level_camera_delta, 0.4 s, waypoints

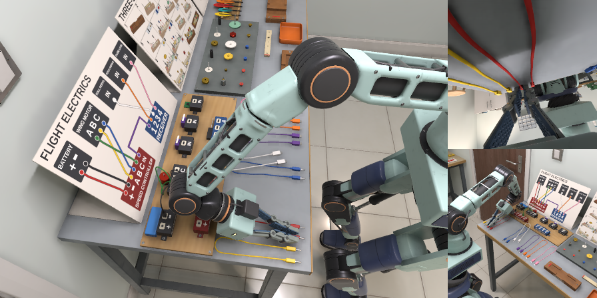R 151 744 269, 84 53 -12, 14 -1 99, 8. Base. Camera 764, -1 82 57, 100 1 0

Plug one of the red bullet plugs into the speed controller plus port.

R449427511507499552492 B500500500
